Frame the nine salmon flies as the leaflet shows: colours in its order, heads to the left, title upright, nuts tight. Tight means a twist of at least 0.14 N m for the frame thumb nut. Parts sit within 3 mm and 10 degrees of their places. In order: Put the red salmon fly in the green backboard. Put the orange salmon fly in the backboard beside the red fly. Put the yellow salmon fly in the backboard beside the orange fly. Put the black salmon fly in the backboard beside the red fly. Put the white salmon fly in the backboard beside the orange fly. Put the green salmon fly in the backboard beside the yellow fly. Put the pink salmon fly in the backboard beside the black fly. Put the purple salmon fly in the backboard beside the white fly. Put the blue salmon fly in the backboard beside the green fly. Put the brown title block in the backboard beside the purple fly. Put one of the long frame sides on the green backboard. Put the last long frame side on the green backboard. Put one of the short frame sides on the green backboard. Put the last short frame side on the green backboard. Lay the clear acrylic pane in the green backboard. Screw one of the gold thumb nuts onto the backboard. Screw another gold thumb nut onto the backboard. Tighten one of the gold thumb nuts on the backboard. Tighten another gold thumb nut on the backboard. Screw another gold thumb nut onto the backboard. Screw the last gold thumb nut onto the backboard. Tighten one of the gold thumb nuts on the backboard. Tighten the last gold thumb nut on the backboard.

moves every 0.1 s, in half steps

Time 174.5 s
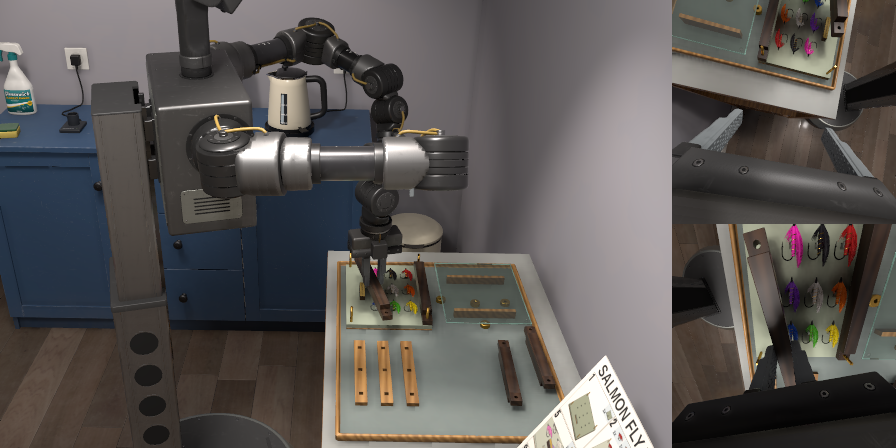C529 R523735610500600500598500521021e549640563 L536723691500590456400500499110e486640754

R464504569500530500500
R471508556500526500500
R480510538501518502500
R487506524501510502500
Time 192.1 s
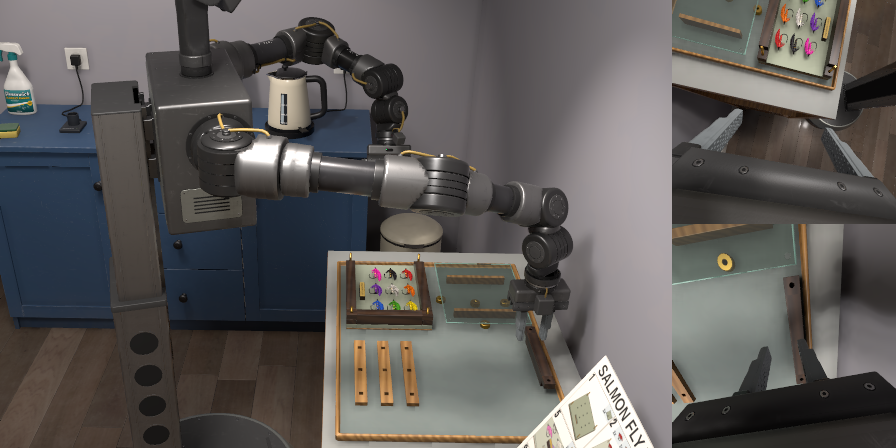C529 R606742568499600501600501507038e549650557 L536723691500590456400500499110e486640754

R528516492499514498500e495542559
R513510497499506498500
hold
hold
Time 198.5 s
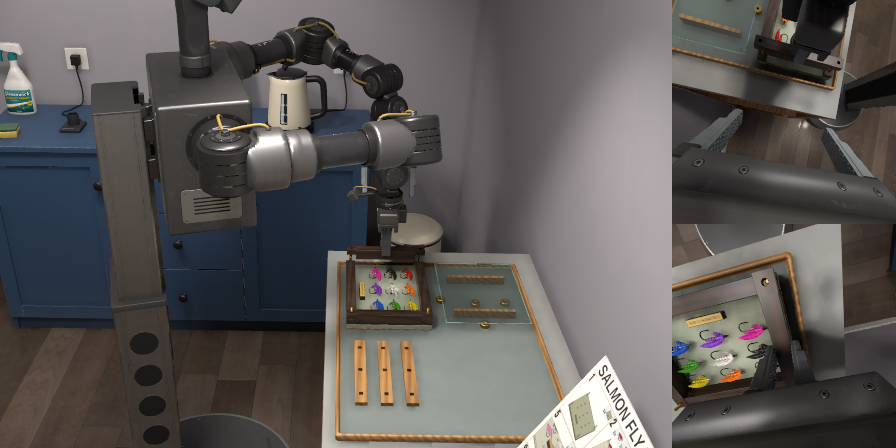C529 R534742653500600500499500600021e542646599 L536723691500590456400500499110e486640754

R498502501
R497502500
hold
R499502498
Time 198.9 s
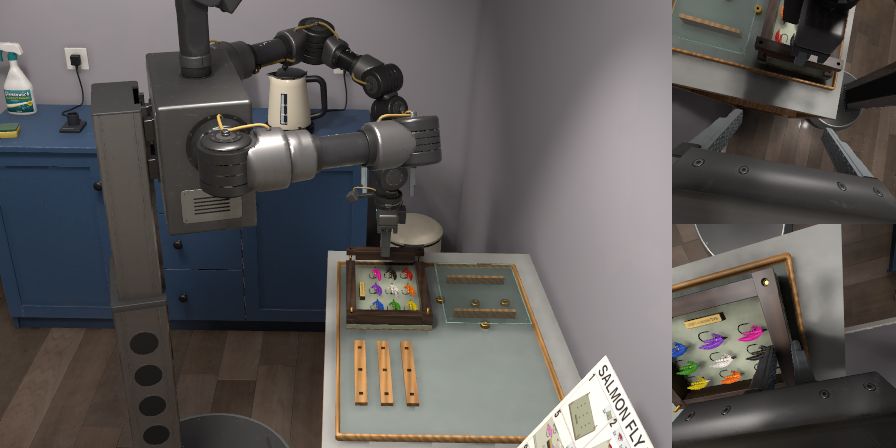C529 R533742653500600500499500600021e541646600 L536723691500590456400500499110e486640754

R502502499
R502504499
R503504500
R502506499
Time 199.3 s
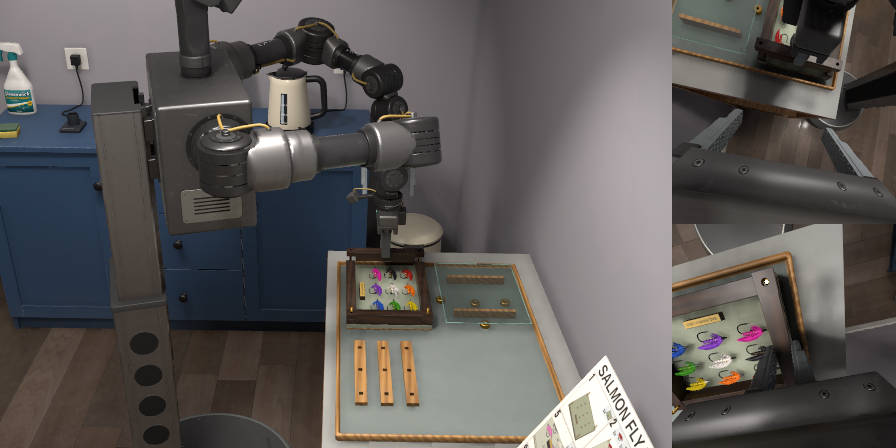C529 R533743653500600500499500600021e541647600 L536723691500590456400500499110e486640754

R500506500
hold
R500500500500500500500
hold
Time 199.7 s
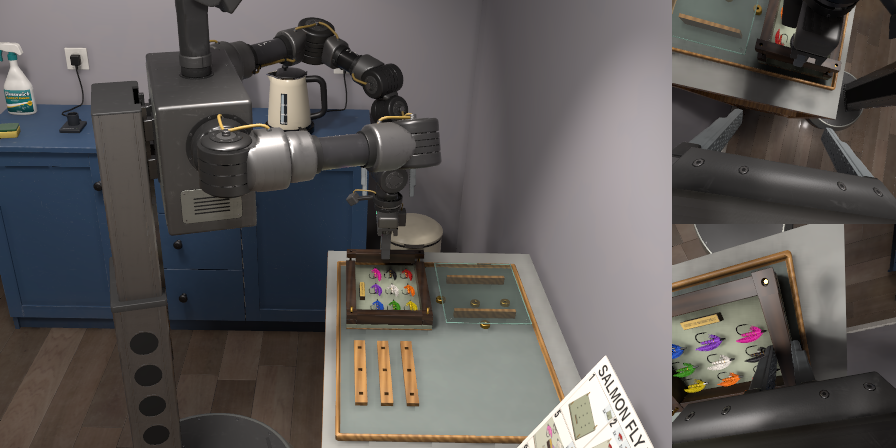C529 R533744653500600500499500600021e541647600 L536723691500590456400500499110e486640754

hold
hold
R500508500
R500516503
R500524500
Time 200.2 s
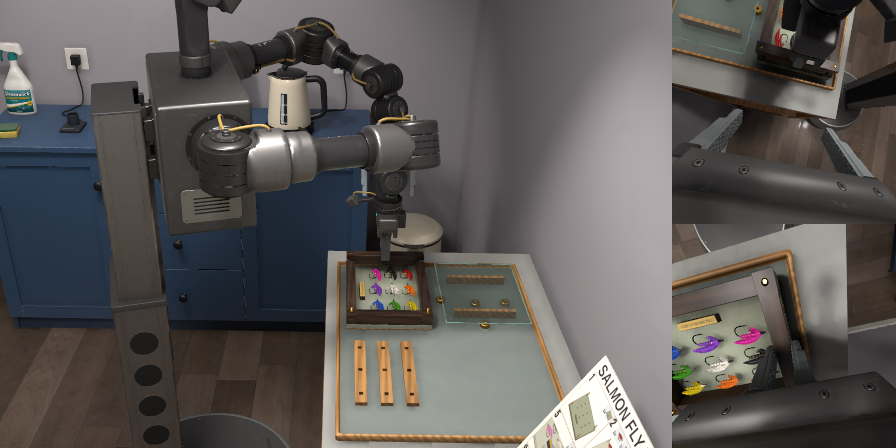C529 R533745653500600500499500600021e541648600 L536723691500590456400500499110e486640754

R500522500
R502516499
R500506500
hold
hold
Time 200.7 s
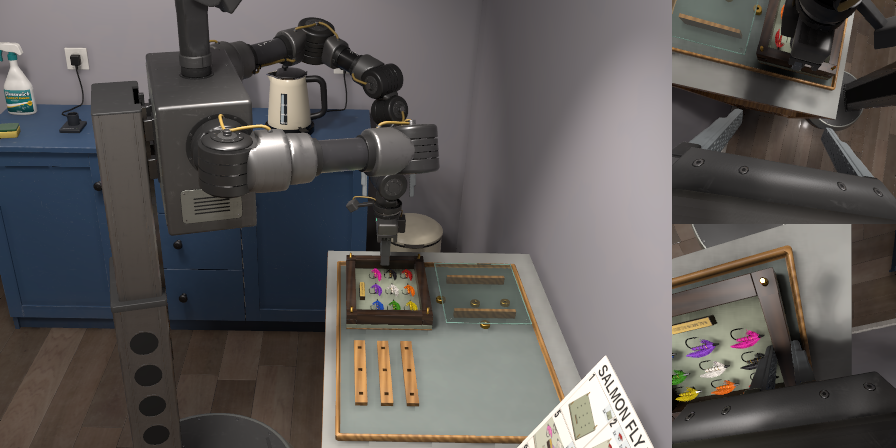C529 R533749653500600500499500600021e541651600 L536723691500590456400500499110e486640754

R500500500
R500502500500500500510
R500502500500500500506
hold
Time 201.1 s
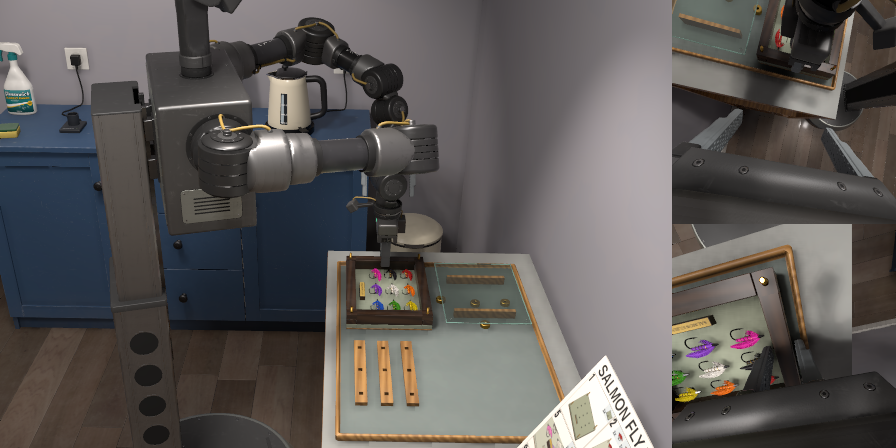C529 R533749653500600500499500600028e541651600 L536723691500590456400500499110e486640754

R500500500
R500498500
R500484500
R500468500
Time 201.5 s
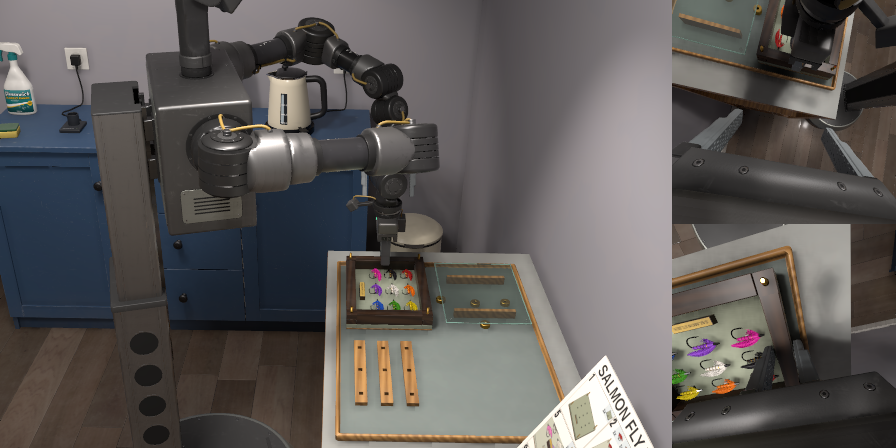C529 R533747653500600500499500600027e541650600 L536723691500590456400500499110e486640754

R500460500
R499466498
R499478498
hold
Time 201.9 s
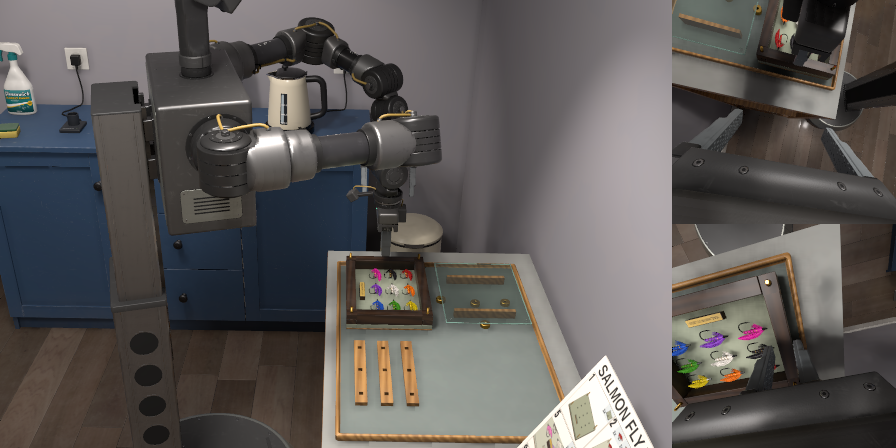C529 R533741653500600500499500600027e542646599 L536723691500590456400500499110e486640754

hold
hold
B500500495
B500500481
B500500462
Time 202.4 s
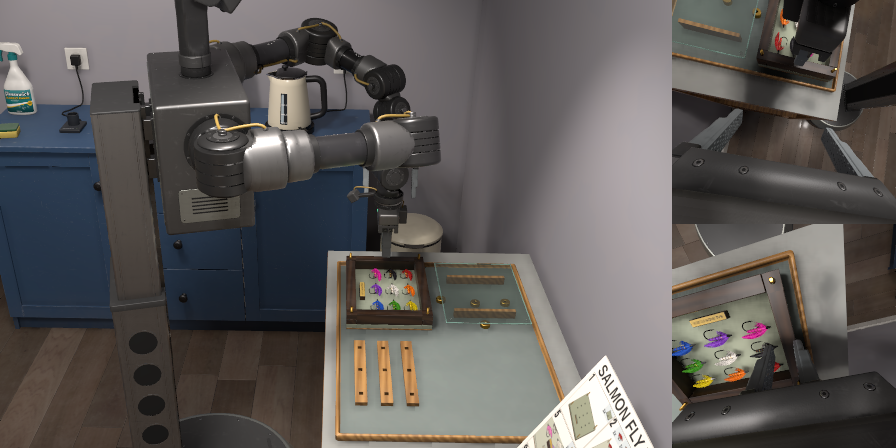C529 R534741650500600499502501600027e541646597 L538723688499590456400500502110e488640753

R502500496 L503500495 B500500446
L504500492 B500500439
R502500493 B500500439
B500500448
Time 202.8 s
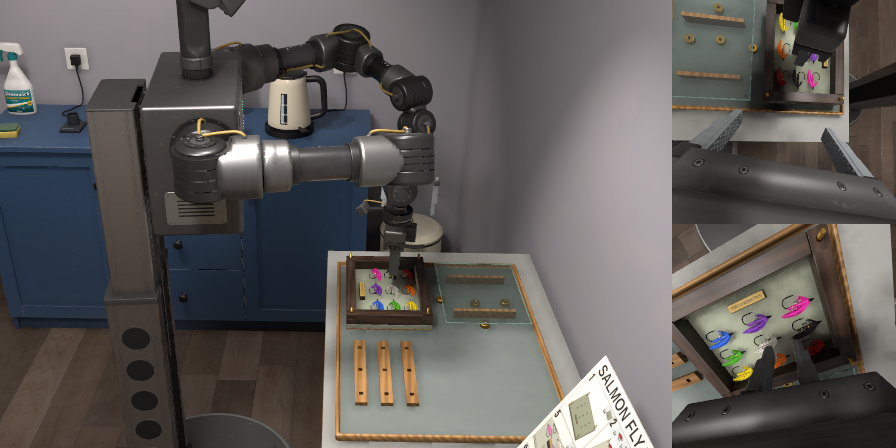C529 R538742629500600500519500598027e536646578 L548723666491590457402500519110e509640740

R497498503 B500500463
B500500483
R500500506 L500500506
R500500506 L498500507
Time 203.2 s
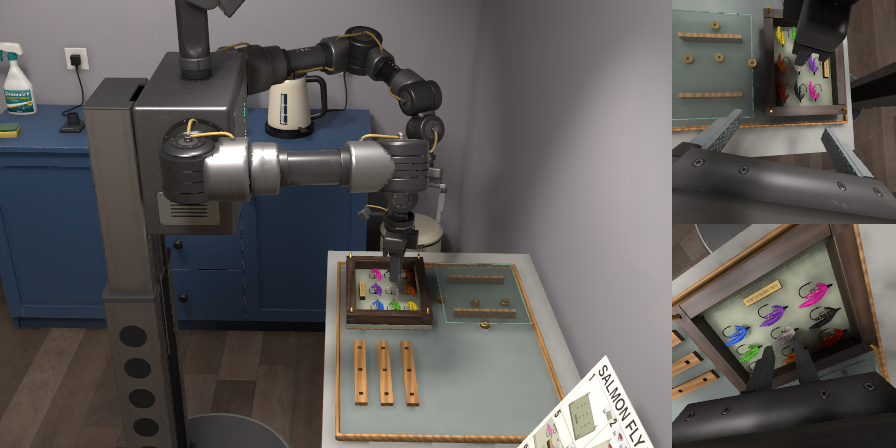C529 R538741624500600500523500597027e533646570 L550723660490590457403500524110e517640733

hold
hold
hold
hold
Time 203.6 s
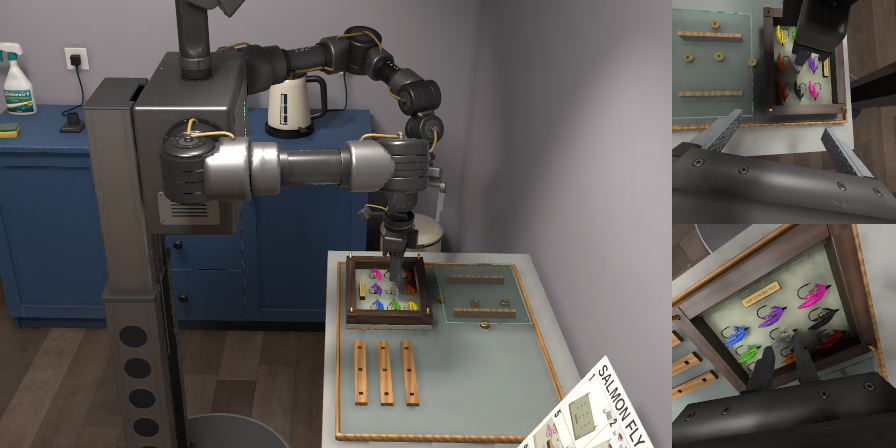C529 R538741625500600500523500597027e533646570 L549723661490590457403500523110e516640734

hold
L500500500
hold
hold
